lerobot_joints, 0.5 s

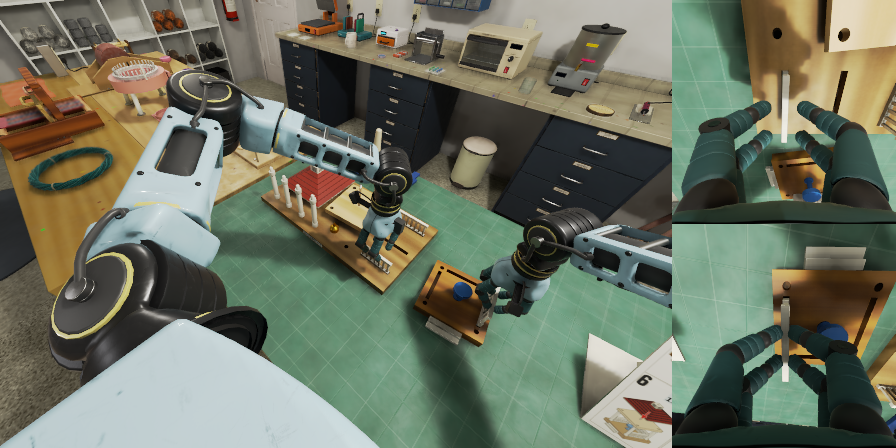R joints 106 5 -127 75 -66 60 140, 521 -19 86, 6 -1 -100, -17 99 -2, 2, tips 19 -8 131, 19 11 131, -19 10 131, -19 -8 131. L joints 108 53 -124 108 -86 69 50, 456 243 93, 0 0 -100, 100 -1 0, 25, tips 19 21 131, 19 -21 131, -19 -21 131, -19 21 131. Torso joints 753. Base. Camera 113 56 592, 49 46 -74, 68 -73 0
{"right_j1.pos": 106.0, "right_j2.pos": 4.9, "right_j3.pos": -127.1, "right_j4.pos": 75.5, "right_j5.pos": -66.2, "right_j6.pos": 60.3, "right_j7.pos": 140.4, "right_grip.pos": 2, "right_thumb_x.pos": 18.6, "right_thumb_y.pos": -7.7, "right_thumb_z.pos": 130.6, "right_index_x.pos": 18.6, "right_index_y.pos": 10.6, "right_index_z.pos": 130.6, "right_middle_x.pos": -18.6, "right_middle_y.pos": 10.4, "right_middle_z.pos": 130.6, "right_ring_x.pos": -18.6, "right_ring_y.pos": -7.6, "right_ring_z.pos": 130.8, "left_j1.pos": 108.1, "left_j2.pos": 53.5, "left_j3.pos": -123.6, "left_j4.pos": 107.8, "left_j5.pos": -85.6, "left_j6.pos": 68.8, "left_j7.pos": 50.0, "left_grip.pos": 23, "left_thumb_x.pos": 18.6, "left_thumb_y.pos": 20.9, "left_thumb_z.pos": 131.1, "left_index_x.pos": 18.6, "left_index_y.pos": -20.6, "left_index_z.pos": 131.1, "left_middle_x.pos": -18.6, "left_middle_y.pos": -20.9, "left_middle_z.pos": 131.2, "left_ring_x.pos": -18.6, "left_ring_y.pos": 21.1, "left_ring_z.pos": 131.0, "t1.pos": 752.9, "forward.pos": 0.0, "left.pos": 0.0, "turn_left.pos": 0.0}

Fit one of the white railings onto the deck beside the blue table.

{"right_j1.pos": 102.4, "right_j2.pos": 2.8, "right_j3.pos": -125.7, "right_j4.pos": 67.6, "right_j5.pos": -63.0, "right_j6.pos": 65.2, "right_j7.pos": 135.0, "right_grip.pos": 0, "right_thumb_x.pos": 18.6, "right_thumb_y.pos": 5.6, "right_thumb_z.pos": 124.4, "right_index_x.pos": 18.6, "right_index_y.pos": -12.2, "right_index_z.pos": 117.8, "right_middle_x.pos": -18.6, "right_middle_y.pos": -12.2, "right_middle_z.pos": 117.9, "right_ring_x.pos": -18.6, "right_ring_y.pos": 14.0, "right_ring_z.pos": 118.2, "left_j1.pos": 108.0, "left_j2.pos": 53.3, "left_j3.pos": -123.6, "left_j4.pos": 107.6, "left_j5.pos": -85.5, "left_j6.pos": 68.7, "left_j7.pos": 49.9, "left_grip.pos": 22, "left_thumb_x.pos": 18.7, "left_thumb_y.pos": 20.4, "left_thumb_z.pos": 131.1, "left_index_x.pos": 18.6, "left_index_y.pos": -20.1, "left_index_z.pos": 131.2, "left_middle_x.pos": -18.6, "left_middle_y.pos": -20.5, "left_middle_z.pos": 131.0, "left_ring_x.pos": -18.6, "left_ring_y.pos": 20.6, "left_ring_z.pos": 131.2, "t1.pos": 752.8, "forward.pos": 0.0, "left.pos": 0.0, "turn_left.pos": 0.0}
